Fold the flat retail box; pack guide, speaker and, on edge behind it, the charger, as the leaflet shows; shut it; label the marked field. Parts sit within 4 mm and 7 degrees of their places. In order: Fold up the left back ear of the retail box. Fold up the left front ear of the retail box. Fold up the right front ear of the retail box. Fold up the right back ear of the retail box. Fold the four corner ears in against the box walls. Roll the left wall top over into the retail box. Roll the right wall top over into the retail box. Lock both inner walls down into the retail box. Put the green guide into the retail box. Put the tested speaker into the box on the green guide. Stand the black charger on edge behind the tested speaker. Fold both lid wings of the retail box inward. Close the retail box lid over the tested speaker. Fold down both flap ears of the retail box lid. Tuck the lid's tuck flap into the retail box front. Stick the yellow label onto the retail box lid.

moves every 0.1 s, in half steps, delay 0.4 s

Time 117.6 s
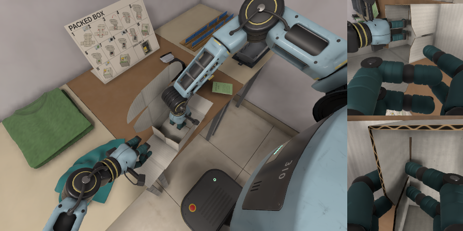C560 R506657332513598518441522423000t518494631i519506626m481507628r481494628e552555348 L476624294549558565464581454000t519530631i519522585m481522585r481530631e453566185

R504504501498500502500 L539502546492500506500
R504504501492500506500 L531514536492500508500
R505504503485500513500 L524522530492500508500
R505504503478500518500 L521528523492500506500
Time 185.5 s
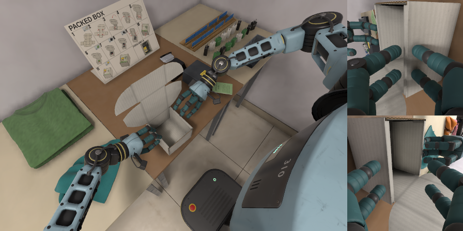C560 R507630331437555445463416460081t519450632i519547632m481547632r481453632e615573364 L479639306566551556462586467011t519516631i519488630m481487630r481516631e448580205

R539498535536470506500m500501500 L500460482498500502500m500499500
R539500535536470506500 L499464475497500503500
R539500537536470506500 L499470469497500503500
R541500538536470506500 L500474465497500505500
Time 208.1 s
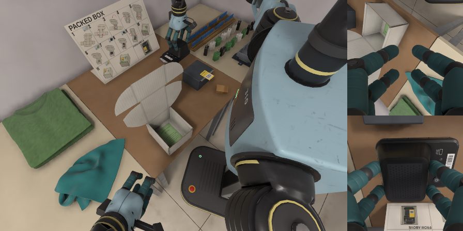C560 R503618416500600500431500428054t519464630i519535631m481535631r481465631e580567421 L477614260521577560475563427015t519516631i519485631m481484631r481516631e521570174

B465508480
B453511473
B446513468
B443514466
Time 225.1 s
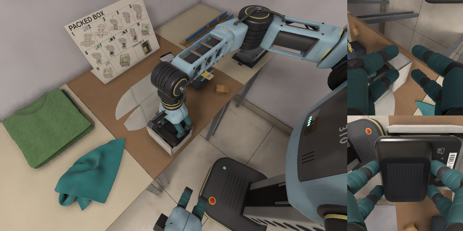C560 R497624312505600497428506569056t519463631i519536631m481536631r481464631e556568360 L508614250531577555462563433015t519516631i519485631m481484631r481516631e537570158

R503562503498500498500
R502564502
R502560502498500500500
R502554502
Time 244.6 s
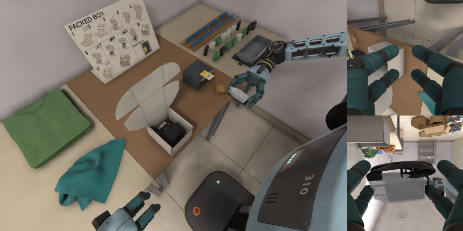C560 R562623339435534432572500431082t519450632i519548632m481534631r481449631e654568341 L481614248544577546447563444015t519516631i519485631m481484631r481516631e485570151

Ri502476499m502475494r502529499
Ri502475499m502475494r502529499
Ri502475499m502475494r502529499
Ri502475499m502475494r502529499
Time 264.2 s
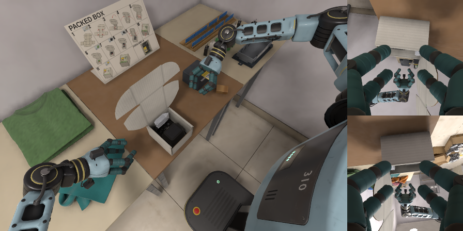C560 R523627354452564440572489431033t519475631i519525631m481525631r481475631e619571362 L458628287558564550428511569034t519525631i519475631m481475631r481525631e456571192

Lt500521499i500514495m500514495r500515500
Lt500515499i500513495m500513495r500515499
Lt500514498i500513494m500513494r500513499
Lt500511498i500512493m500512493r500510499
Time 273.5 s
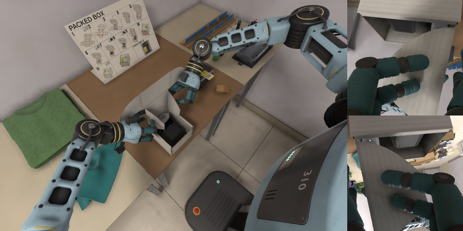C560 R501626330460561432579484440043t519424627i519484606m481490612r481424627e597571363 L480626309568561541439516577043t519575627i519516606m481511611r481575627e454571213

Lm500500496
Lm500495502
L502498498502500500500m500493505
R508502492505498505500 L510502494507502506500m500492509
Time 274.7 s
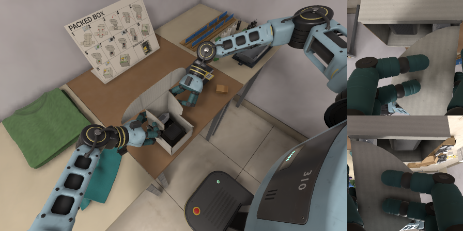C560 R504628328457563435583498444043t519424627i519484606m481481603r481424627e602572363 L483628306565562544442502582043t519575627i519516606m481511610r481576626e454572208

R510524492518486520500r500502502 L508522490520514519500r500496503
R508524492518486520500r500503502 L508522492520514519500m500501496r500495503
R506522493518486520500 L508522494520516519500m500496501
R505522495518486518500r500501500 L507522495518516518500
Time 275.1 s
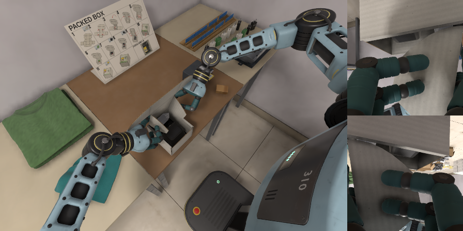C560 R506632326454563438586515451043t519424627i519484606m481481603r481424627e605574363 L484632305561563547450485585043t519575627i519516606m481518606r481576626e454574205

R505520497518484518500 L505522495518516518500
R505524497520482521500r500498498 L505524495520516521500
R503526497521480523500r500499499 L503526497523518524500m500497507r500504497
R502526498523480526500e502510498 L502528498525520524500m500496507r500505496
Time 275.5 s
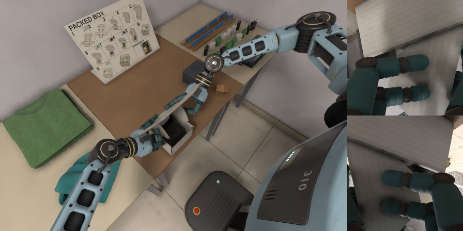C560 R507636325451564441587531462043t519424627i519484606m481481603r481426628e607576363 L485636304558564550460469586043t519575627i519516606m481520600r481574628e455576203

R502524500523482526500 L500526498523520524500m500496507r500505496
R510520508518486518500 L492520490518516518500m500496507r500501499
R520516519513488513500 L482514482513512515500r500498501
R518514520513486513500r500501501 L482514482513514515500m500499503
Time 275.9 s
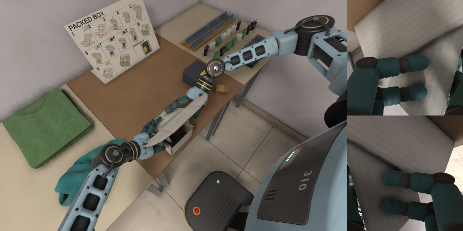C560 R507641325449564443585547476043t519424627i519484606m481481603r481425627e607579363 L485641303556564553474453584043t519575627i519516606m481517603r481575627e455579202

R511516515517480516500 L486516489516520518500t499499501m500502499e501504496
R502520509522476521500t500501500r500503502 L493520496520524521500m500503496
R501522506524474522500r500504502 L494522501522526521500t499498501r500497502
R497520503523472524500r500504502 L495522503521528523500m500501497r500498502
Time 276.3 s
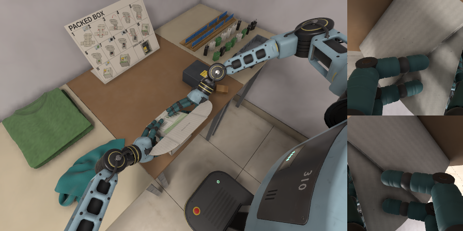C560 R508644327446564445581558488043t519424627i519484606m481481603r481424626e609580362 L484644302554564555487442581044t519576627i519516606m481514609r481577625e456581200

R495520503523472524500r500504502 L497520505521528523500t500498501r500499501
R493520503523472524500r500502501 L497520505523526524500
R493520503521474523500r500501500 L496520507523526524500
R493518503520478521500r500499499 L496518507520524521500
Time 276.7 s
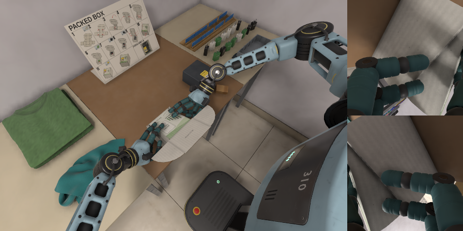C560 R509647329446564445574567506043t519425627i519484606m481481603r481425627e610582362 L482647301554564555504433574043t518575627i519516606m481515608r481576626e456582200

R493514503517482516500r500497498 L499514506516520518500
R495512503515484514500 L499512506515516516500
R496510501513484513500r500499500 L499512504513516515500
R495512503511488513500t500499500 L499514504510512510500
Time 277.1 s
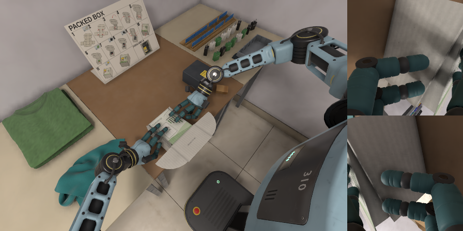C560 R508651330447564445559575530042t519425627i519484606m481481603r481427628e608587361 L481652302554564555529425560042t518575627i519516606m481516606r481575627e457586202

R496514501508492508500 L497514503506508508500
R495510503 L497510503503504505500
R495506505t500501500 L497506505
Rt500503501r500503501
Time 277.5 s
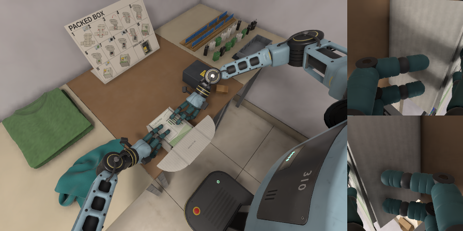C560 R507654330447564445548576543043t519425627i519484606m481481603r481424626e607589360 L480654303554564555542423549043t518575627i519516606m481516606r481575627e457588203

R498502502500500500500 L499504504r500496502
Lr500494503
Rr500506503 Lr500492504
Rr500508504 Lr500491504
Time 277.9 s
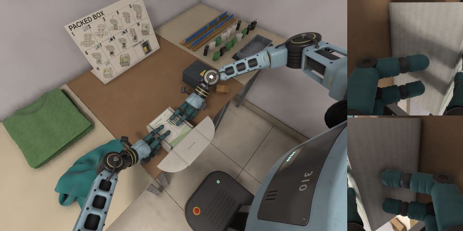C560 R506655331446564445545577546045t518423626i519484606m481481603r481422626e606590360 L479655304554564555545423545045t518577626i519516606m481516606r481577626e458590204

R502500502t500514506i500511513m500511514r500515507 L500502500t501486506i500489513m500490513r500484507
R502490502t500517507i500525524m500527526r500520508 L500490500t501483507i500475524m500475524r500480508
R505476505i500523521 L497476495m500477521
R515454516t500512505i500515512m500517514r500515506 L487454487i500485512m500485512r500484506
R526430522i500504503m500505504r500512504 L477432474498500500500t500491503i500496503m500496503
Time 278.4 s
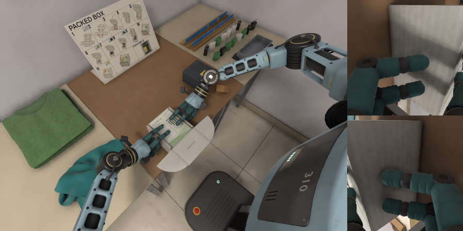C560 R506655331446564445544577546044t518424626i519484606m481481604r481424626e606590360 L479655304554564555545423545045t518577626i519516606m481516606r481576626e458590204

R530418513498494500500t500505501i500505501m500505501r500509502e535458508 L486418470500506498500t500495501i500501500m500501500r500491502
R532420495495488503500t500504501i500520502m500521502r500507502 L505420468503512497500t500496501i500480502m500480502r500493502
R528428484493482505500t500498498i500530502m500531502r500496497 L517426471506516493500t500501498i500469502m500469502r500504497
R527432481493482505500t500506498r500503497 L520430474506518493500t500493498i500472502m500472502r500496497
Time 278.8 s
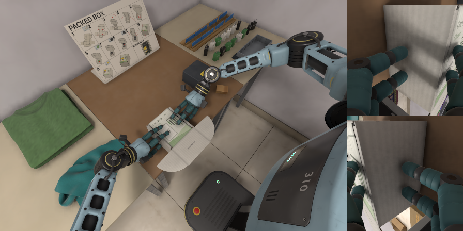C560 R506651332446564445544577546052t518437632i519506628m481505628r481437632e607588361 L478651304554564555545423546054t519564632i519494628m481494628r481564632e457588203

R527434479493482505500t500507498 L522434474506518491500t500493498
R528438476493482505500t500509499i500507500m500507500r500508498 L525440473504518493500t500490499r500492499e499478485
R532452468493486505500t500511499r500510499 L531454470503514495500t500489500r500490499
R535470463495490503500t500512500r500511500 L536470467503508497500t500488500r500489500
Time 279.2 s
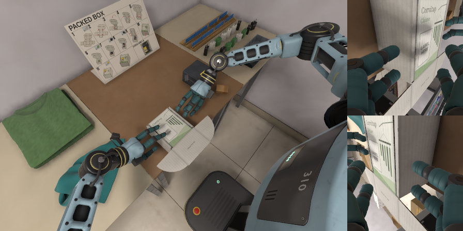C560 R512636333449562440540579547069t518441632i519527631m481526631r481444633e614581361 L478636298558562553546421541068t519559632i519474631m481474631r481557633e457582196

R536488459t500511500r500512500 L542486466t500489500r500489500
R536498459t500509500i500486498m500486498r500515500 L543496465500502498500t500495500r500495500
R536502459t500503500i500500501m500501500r500503500 L542502466t500497500r500495500
R534504460t500501500i500502500m500502500r500501500 L540504468t500494499i500509499m500509499r500491499
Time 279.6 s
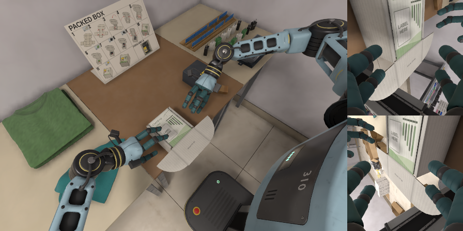C560 R517626328453558434534581548066t518454631i519537631m481537631r481453631e619579361 L483627293565559548547419534066t519546631i519463631m481464631r481547631e457578192

R523502470 L530502478500502498500t500485498i500522496m500522496r500478497
Rm500503500 L515502487t500501500i500498500m500498500r500499500
hold
Lt500508501
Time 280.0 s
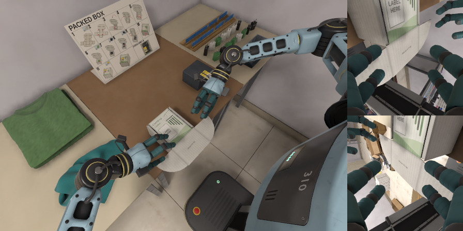C560 R523626321453558433533582548052t518463631i519532631m481532631r481464631e624578360 L490626287566558548547418534058t519538631i519463631m481464631r481539631e459578186

R502500498
R505500497 L503500497
R513508489 L513508489i500499500
R521520478 L520520482
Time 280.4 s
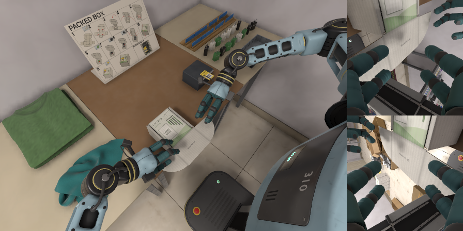C560 R525626318453558433532582548057t518463631i519537631m481536631r481463631e626578359 L492626285567557548547418533053t519536631i519467631m481467631r481534631e459578184

R525532481500502500500 L517530477500502500500
R525538491 L507538477
R515546497 L504546484
R505554497 L503552495
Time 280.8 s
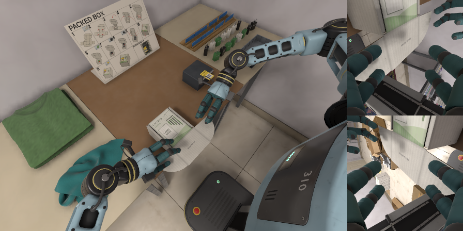C560 R526627317454558433532582548057t518463631i519537631m481536631r481463631e627578359 L493627284567557547547418533058t519537631i519463631m481463631r481536631e460578183

R494556490e476518505 L511556507
R486554482i500501501e468520507 L517554516
R479544477500500500500i500502501 L524546522
R475536474 L527534525
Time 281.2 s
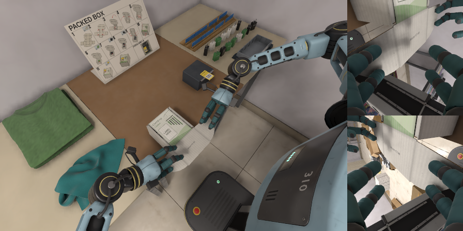C560 R530634316453557433533582547057t518463631i519536631m481536631r481463631e628580358 L495634281567557547547418533057t519537631i519463631m481463631r481536631e460580183

R476524472 L527524525
R477516474 L526516522i500498501
R486514480i500501500 L519514515
R495514487 L513514505
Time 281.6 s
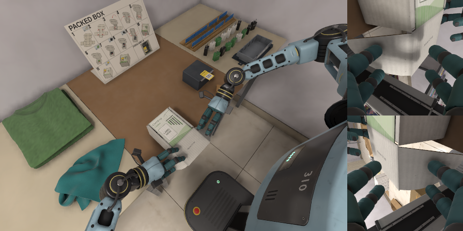C560 R527643313453557433533582547057t518463631i519536631m481536631r481463631e624583359 L497643284568557547547418533057t519537631i519464631m481463631r481536631e459583187

R500512492 L508512500
R501508494 L506510499
R499506496 L506506501i500501500
hold
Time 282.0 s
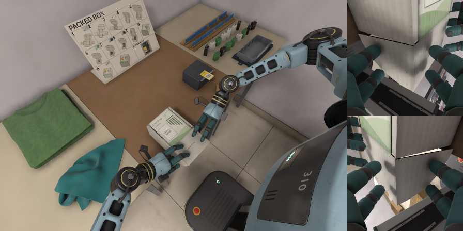C560 R523647309453557433533582547058t518463631i519537631m481536631r481463631e618586360 L502647288567557547547418533059t519537631i519462632m481463631r481536631e459587192

R497504495 L505504503i500501499
R497504495 L505504503t500498500i500502499
Ri500499500
Lt500497500
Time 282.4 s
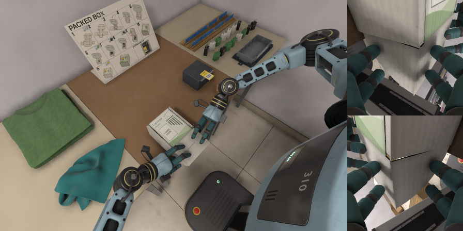C560 R523648308453557433533582547059t518462631i519538631m481536631r481463631e618587359 L502648288567557547547418533061t519538631i519462632m481463631r481536631e459587192

Rt500503501 Lt500496500
Li500503500
Ri500499499 Lt500496500
Rt501504500 Lt500495500
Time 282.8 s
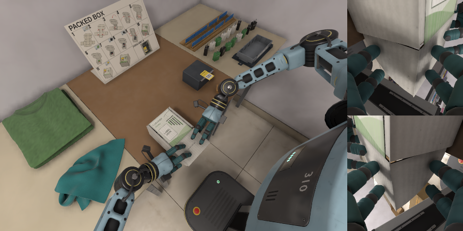C560 R522649308453557433532582547060t518461631i519538631m481536631r481463631e617587359 L503649288567557547547418532061t519539631i519462631m481463631r481536631e459588192

R500504500 L502506500
R502506500502500500500i500498500 L500508500500500502500
R503508503504500501500t500505499 L498510498502500502500i500504501
R503510503504500501500 L498510498501500504500t500494501
Lt500492501
Rt500508500 L500508500500500502500t500491500
Rt500509500i500500501r500501500 Lt500489500
Rt500510500
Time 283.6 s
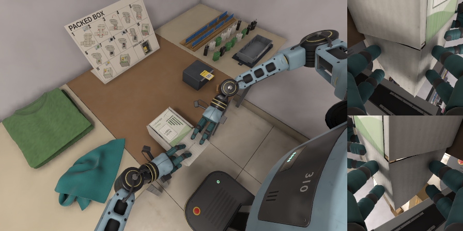C560 R523649308452557433531582548060t519460631i519537631m481536631r481463631e618587359 L503649288567557548547418531061t519540631i519463631m481463631r481538631e459588192

Rt500511500i500501501 Lt500488499i500501500r500498500
Rr500502500 L500504502t500487499
R502500502498500498500t500512500 L498500500496500499500t500486499i500500499
R501494504497500495500r500501500 L496496499495500497500
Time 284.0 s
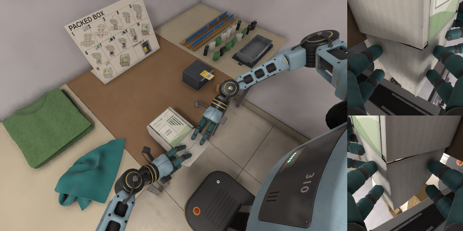C560 R523650308452557434531582549061t519459631i519536631m481536631r481462631e618587359 L503650288566557549548418531061t518541631i519464631m481463631r481538631e459588191

R501492504t500512500 L496494499t500486499
R502494502t500512499i500500499 L496494499
R502496500 L498496498t501487498r500501500
R502496500 L499498496i500500501
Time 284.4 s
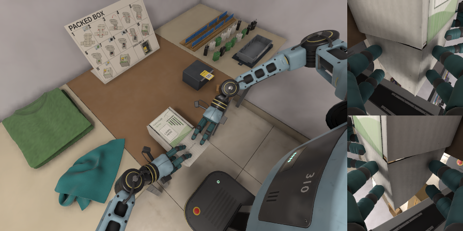C560 R523649308452557433531582548060t518461631i519537632m481536631r481463631e618587359 L503649288567557548548418531060t518539631i519463631m481463631r481537631e459588191

L498498498e497490503
R502498502t501506499 L498498498e497490503
R502496500 L498496500t500493499e497492503
R502496500t500503499 Lt500495500e500500502
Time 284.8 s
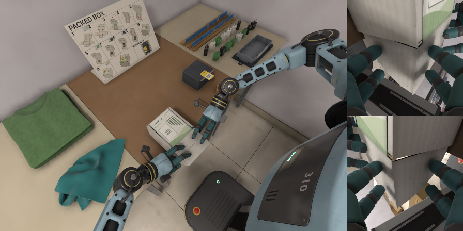C560 R523648308453557433532582547055t518466631i519537631m481536631r481463631e618587359 L502648288567557547547418532054t519534631i519464631m481463631r481537631e459587191

R500500500 L500502498
R500508500t500501500 L500508498498500500500t500497500
R500510498t500499500 L502510498t499498500
R498510498t500499500 L502510500t499499500
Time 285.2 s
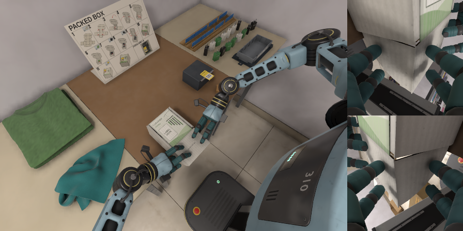C560 R523647308453557433532582547052t519469631i519537631m481536631r481463631e618586360 L502647288567557547547418532053t519532630i519463631m481463631r481537631e459586192

Rt500499500 L503510503
R497506495t500499501 Lt500498500i500500499
R497506495 L505508503t500498500
R497506495 L507508506t501498501
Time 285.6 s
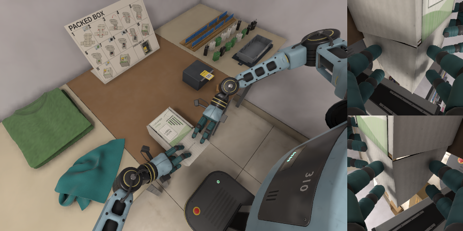C560 R523648308453557433532582547055t519466630i519537631m481536631r481463631e618587359 L502648288567557547547418532055t518534631i519463632m481463631r481537631e459586192

Li500499500
Rt500502500 L505506503
Ri500500501
hold
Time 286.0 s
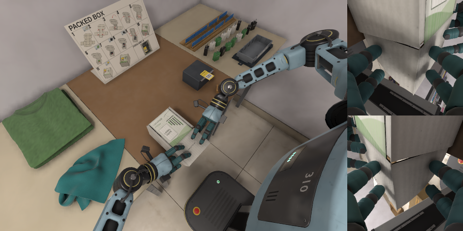C560 R522649308453557433532582547059t519462631i519537631m481536631r481463631e617587359 L502648288567557548547418532057t518537631i519463631m481463631r481537631e459587192

Rt500503500i500499501 Lt500495500
hold
R502500500 L500502498t500494500
R505498503t500504500i500499500 L497500495i500500501
R505496503 L497498495
R506494501 L497496495
L499496496
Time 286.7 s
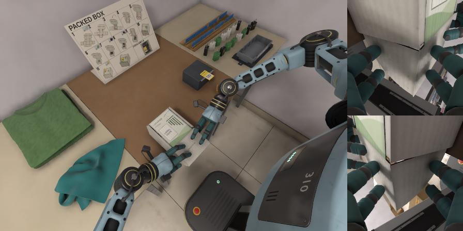C560 R522649308453557433532582547059t518462631i519537631m481536631r481463631e617587359 L503649288567557548547418532059t519538631i519462631m481463631r481537631e459587192

Lt500494500i500501500
hold
Lt500496499
Lt500497499
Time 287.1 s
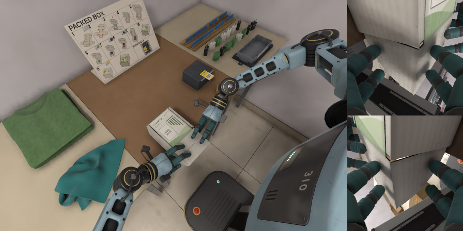C560 R523648308453557433532582547057t518464631i519537631m481536631r481463631e618587359 L502648288567557547547418532059t519537631i519462632m481463631r481537631e459586192

hold
Rt501500500 Lt500498500
hold
R500500500 Lt500499500
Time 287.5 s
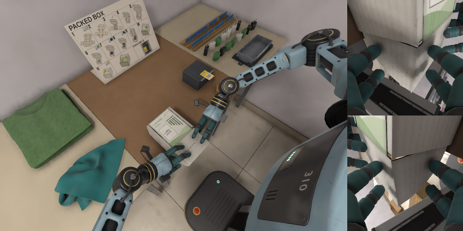C560 R523648308453557433532582547056t519465631i519537631m481536631r481463631e618587359 L502648288567557547547418533056t519535631i519463632m481463631r481537631e459586192

Rt500499500
hold
R500500498t499499500 Lt500499500
hold
Lt500499500
R500502498 L500502498
R502506498 L500506498
R502508498 L500508498t500499500
R502510498502500502500 L502510498503498503500t500499500
R502510498503500503500 L502510498503498505500
hold
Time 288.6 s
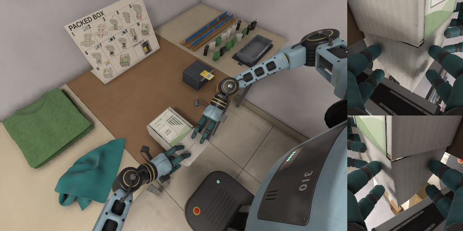C560 R523648308453557433532582547057t518463631i519537631m481536631r481463631e618587359 L502648287567557547547418533058t519537631i519463632m481463631r481537631e459586192

hold
hold
R500506498503500503500 L502506498502500502500
R500512498505500505500 L502512498505500505500
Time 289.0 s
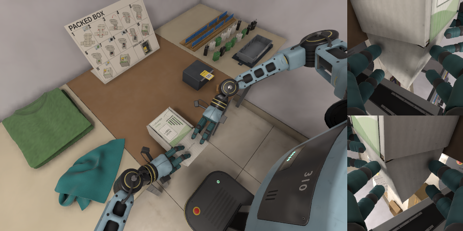C560 R523650308452558434531582548058t518462631i519537631m481536631r481463631e618587359 L502650287566558548548418532059t519538631i519463632m481463631r481537631e459587191

R501514496510500510500t501502500 L504516499510500510500
R503514497515500516500 L503516497515500516500t500497500
R506514499518500518500 L501514494518500518500t500496500
R508512502518500518500t500502500 L500512492518500520500
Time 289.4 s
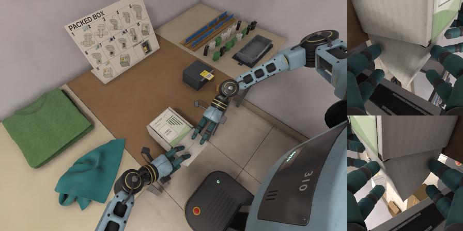C560 R523651308452558434530581550059t518462631i519537631m481536631r481463631e618588359 L502651287565558549549419531059t519538631i519463632m481463631r481537631e459587191

R508508502513500513500 L499508494513500515500
R504502501t499502500
hold
R500500500t500502500
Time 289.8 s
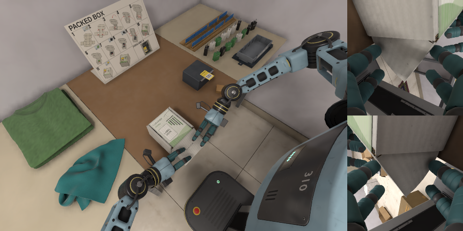C560 R524653308446559440522579557058t519462631i519537631m481536631r481463631e621588358 L502653287559559555557421522058t519538631i519463632m481463631r481537631e460588188

Rt500502500 Lt500497499
R502496500500502498500t500501500i500495500m500495501r500505500 L497496497t500498500i500505500m500505500r500495500
R513476507505504497500t500500499 L479474493498500498500t500499500
R520454511510508492500t500499500i500495500m500495500r500505500 L456452494495500495500t500501500i500505500m500505500r500495500
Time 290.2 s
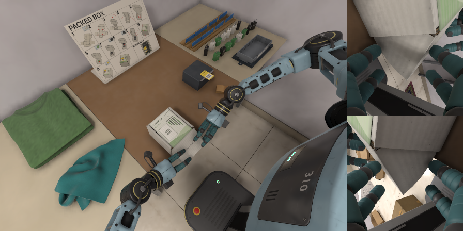C560 R524654309444559442519578560057t518463631i519537631m481536631r481463631e621588358 L502654287557559557560423520058t519537631i519463632m481463631r481537631e460587187

R516450502518512486500t500499500i500495500m500495500r500505500 L429446517490500490500t500501500i500505500m500505500r500495500
R505458487523516479500i500495500m500494500r500505500 L408452543487500487500i500505500m500505500r500495500
R494468480527520473500i500494500r500505500 L397460567483500484500i500506500m500505500r500495500e479502577
R490472481529522472500i500494500m500494500r500505500 L393462574483500484500i500506500m500505500r500495500e478502596
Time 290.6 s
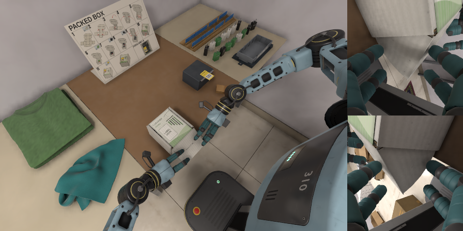C560 R526650310444562445522576561053t519464631i519533632m481532631r481467631e624585358 L498650286558559556559422521054t519537631i519467632m481467631r481533631e460586186

R490474481531524472500i500494500m500494500r500505500 L396470581479502493500i500506499m500505500r500495500e481494611
R490472481532524474500i500494499m500494499r500506499e419492515 L403480585478504505500i500506499m500505500r500495500e486488626
R490472479532524474500i500494500m500494500r500506500 L417496588475506521500i500506500m500505500r500495500
R490472481532524474500i500494500m500495500r500505500 L429510587475506531500i500505500m500505500r500495500
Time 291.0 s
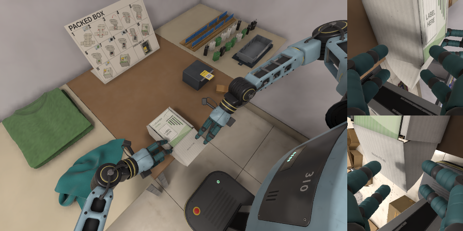C560 R526644308449577461540561568047t519463631i519527632m481526631r481473631e620580360 L481642295564559550552419528048t519537631i519473632m481473631r481528631e457585196

R491474477530524474500i500495500m500495500r500505500 L440520583475508539500i500505500m500505500r500495500
R490478473530524474500i500494500m500495500r500505500 L453524582476508542500i500505500m500505500r500494500
R491492459528520474500i500494500m500495500r500505500 L484528582480508536500i500505500m500505500r500495500
R490508446524516477500i500494500m500495500r500505500 L518532582485506529500i500505500m500505500r500495500
